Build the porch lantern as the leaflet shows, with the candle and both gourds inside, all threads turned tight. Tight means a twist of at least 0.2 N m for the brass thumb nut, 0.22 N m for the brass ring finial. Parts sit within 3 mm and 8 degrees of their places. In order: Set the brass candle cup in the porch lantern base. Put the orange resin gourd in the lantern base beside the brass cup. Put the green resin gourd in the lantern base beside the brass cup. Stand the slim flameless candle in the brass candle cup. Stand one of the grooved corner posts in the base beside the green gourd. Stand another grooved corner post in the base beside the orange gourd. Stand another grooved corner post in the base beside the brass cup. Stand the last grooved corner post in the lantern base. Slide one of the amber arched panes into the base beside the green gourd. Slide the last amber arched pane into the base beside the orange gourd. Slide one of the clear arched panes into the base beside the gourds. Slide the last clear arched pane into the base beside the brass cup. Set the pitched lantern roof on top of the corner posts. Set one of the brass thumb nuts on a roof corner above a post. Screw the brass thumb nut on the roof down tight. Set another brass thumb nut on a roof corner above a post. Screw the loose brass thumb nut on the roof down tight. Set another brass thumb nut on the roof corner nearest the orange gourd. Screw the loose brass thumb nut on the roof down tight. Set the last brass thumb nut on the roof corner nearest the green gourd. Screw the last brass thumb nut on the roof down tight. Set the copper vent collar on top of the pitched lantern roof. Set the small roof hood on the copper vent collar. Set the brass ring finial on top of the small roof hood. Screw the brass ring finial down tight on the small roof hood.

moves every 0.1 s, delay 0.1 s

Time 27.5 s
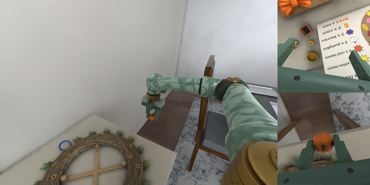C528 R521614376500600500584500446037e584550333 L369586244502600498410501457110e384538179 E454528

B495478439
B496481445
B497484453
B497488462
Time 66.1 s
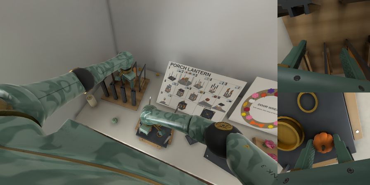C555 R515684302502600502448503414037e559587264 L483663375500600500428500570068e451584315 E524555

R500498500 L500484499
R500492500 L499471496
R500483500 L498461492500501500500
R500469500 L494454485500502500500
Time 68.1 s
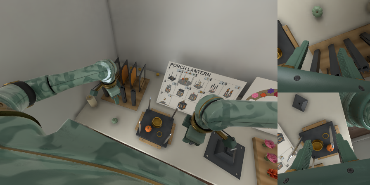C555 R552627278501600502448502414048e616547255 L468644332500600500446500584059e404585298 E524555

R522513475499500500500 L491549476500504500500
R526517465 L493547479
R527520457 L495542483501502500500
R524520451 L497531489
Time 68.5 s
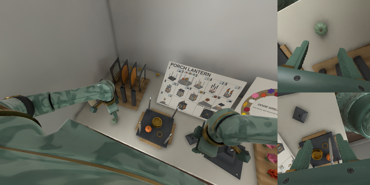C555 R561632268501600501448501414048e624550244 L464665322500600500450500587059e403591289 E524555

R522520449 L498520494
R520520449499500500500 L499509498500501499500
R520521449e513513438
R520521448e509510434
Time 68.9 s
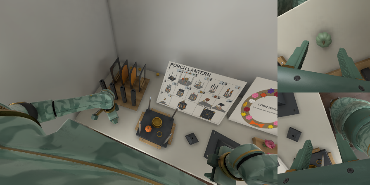C555 R571641247501600500448501414048e631555223 L463675319500600500452500588059e404594286 E524555

R520520448500500500500e504503434 L500499499
R518518452e500497441
R517517457e498493450
R513512468e497493466
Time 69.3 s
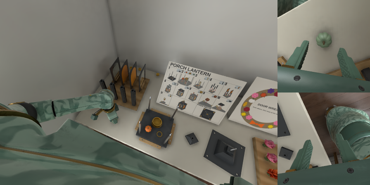C555 R578649226500600500448500414048e633557196 L463674319500600500452500588059e404594286 E524555

R509508479
R504504490
R501501497
hold
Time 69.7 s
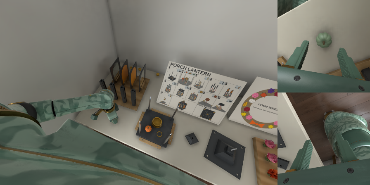C555 R582653216500600500448500414048e632555186 L463674319500600500452500588059e404594286 E524555

L500500500
L500501500
L500506500
L500513500
L500521500
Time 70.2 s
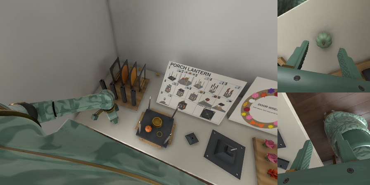C555 R582653216500600500448500414048e632555186 L463676319500600500452500588059e404594286 E524555

L501525500501500501500
L500522500
L500516500
L500509500
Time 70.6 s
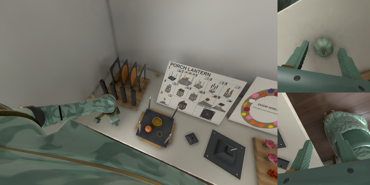C555 R582653216500600500448500414048e632555186 L463685319499600500452499588059e409598284 E524555

hold
hold
L500499500500500500465
hold
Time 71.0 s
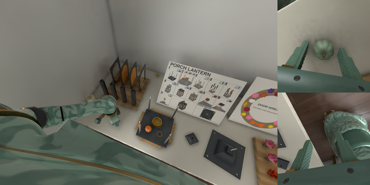C555 R582653216500600500448500414048e632555186 L463687319499600501452499588059e410599284 E524555

hold
hold
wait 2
L500493500
L500485500
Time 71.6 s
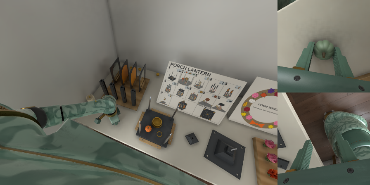C555 R582653216500600500448500414048e632555186 L464687319499600501452499588038e410599284 E524555

L500472500
L502461499
L508454497499504500500
L516451495499507500500
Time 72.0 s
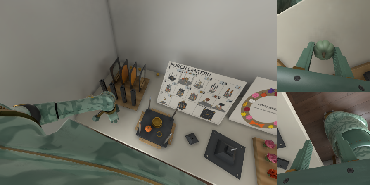C555 R582653216500600500448500414048e632555186 L464678319499600501452499588038e405595285 E524555

L525453493499511500500
L532457490499514500500
L537459489499516500500
L538460489499516500500
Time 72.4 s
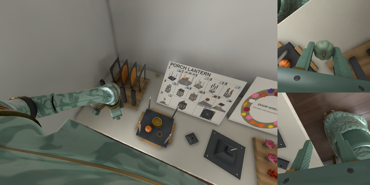C555 R582653216500600500448500414048e632555186 L473657316500600501465499594038e406592291 E524555

L539460488500517500500
L538460488500517500500e534501522
L538460488499516500500e537498524
L538460488499516500500
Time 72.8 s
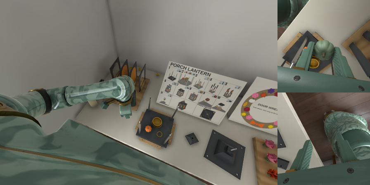C555 R582653216500600500448500414048e632555186 L487643312500600501485499599038e418593299 E524555

L539461488500517500500
L539465488500517500500
L540475488499517500500
L539490488499517500500e543499506
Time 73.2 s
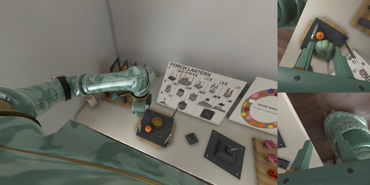C555 R582653216500600500448500414048e632555186 L505625306500600501512499599038e435588311 E524555

L538508487499517499500e539515489
L537524487500516499500e534526476
L533536489500514499500e528531466
L530543491501513498500
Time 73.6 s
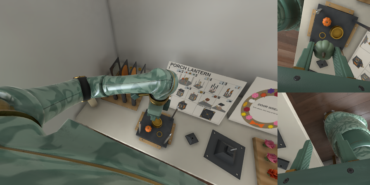C555 R582653216500600500448500414048e632555186 L519625302499600499533501594038e452591309 E524555

L524549492501510498500
L518551493501508499500
L511550496501505499500
L505547498
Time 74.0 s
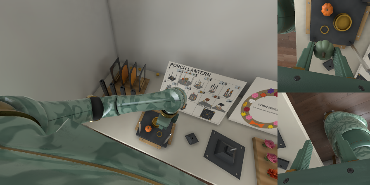C555 R582653216500600500448500414048e632555187 L531646298499600499550501587038e461602295 E524555

L501543499
L499540500
L498539500
L498537500501500499500
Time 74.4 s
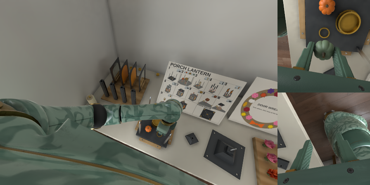C555 R582653216500600500448500414048e632555186 L533664297499600499551501586038e462605290 E524555

L499530500
L499521500
L499511500
hold
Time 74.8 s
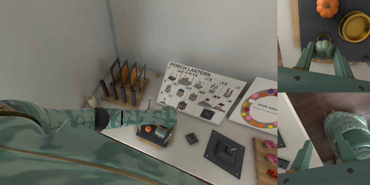C555 R582653216500600500448500414048e632555186 L533676297500600500552500586038e463606287 E524555

hold
hold
L499501500
L499503500499500500500
L499505500
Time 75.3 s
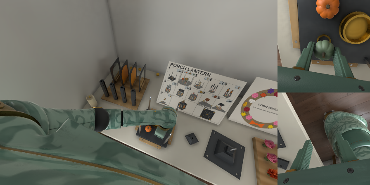C555 R582653216500600500448500414048e632555186 L533678297500600500551500586038e463606287 E524555

L499506500
L500506500
L500506500499500500500
L500505500
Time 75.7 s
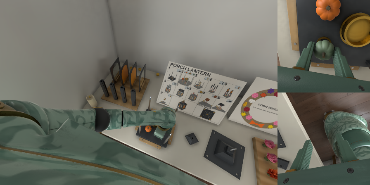C555 R582653216500600500448500414048e632555186 L533680297500600499551501586038e464606287 E524555

L500505500
L500505500
L499505500
L499505500
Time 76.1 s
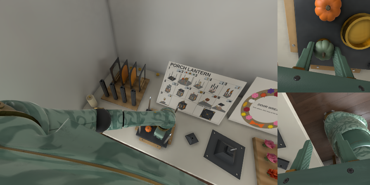C555 R582653216500600500448500414048e632555186 L533683297500600498552502586038e465606286 E524555

hold
L500502500
hold
hold
L500500500
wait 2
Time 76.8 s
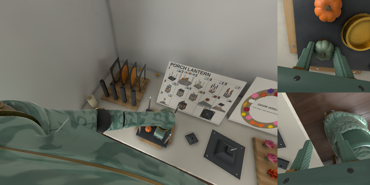C555 R582653216500600500448500414048e632555187 L533684298500600498552502586038e465606286 E524555

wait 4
Le501503493
hold
hold
hold
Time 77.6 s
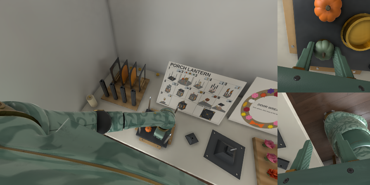C555 R582653216500600500448500414048e632555187 L533684298500600498552502586038e465607285 E524555

L499500499500500501510
hold
L500500500
hold
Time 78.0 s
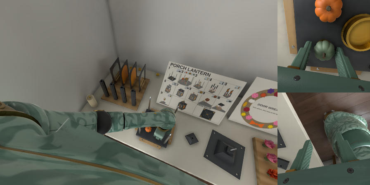C555 R582653216500600500448500414048e632555186 L533684297499600498552502586048e466607284 E524555

L500499500
L500494500
L500487500
L499476500
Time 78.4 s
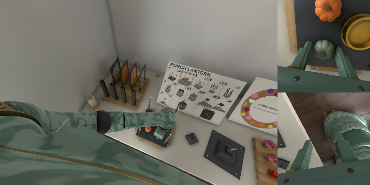C555 R582653216500600500448500414048e632555187 L533683297499600498552502586048e465607284 E524555

L497466501500499500506
L492458504499498500500
L485452508499496500506
L480450510500495501500
